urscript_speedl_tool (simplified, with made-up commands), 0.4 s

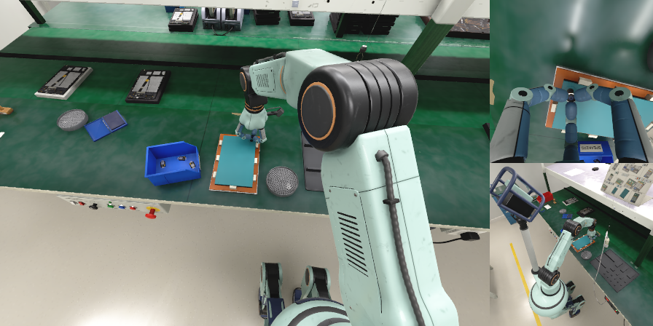R 29 592 483, 0 100 0, -35 0 -94, 12, tips 0 -14 132, 12 6 132, -12 6 132. Base. Head 5 58. Camera 636, 0 85 53, 100 0 0

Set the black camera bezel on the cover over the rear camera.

speedl(in_tool([-0.003, -0.001, 0.024, -0.01, 0.02, -0.01]), a=5)
rq_move(255)
set_thumb([0.000, 0.000, 0.000])
set_index([0.000, 0.000, 0.000])
set_middle([0.000, 0.000, 0.000])
set_base([0.000, 0.000, 0.000])
set_head([0.00, 0.00])
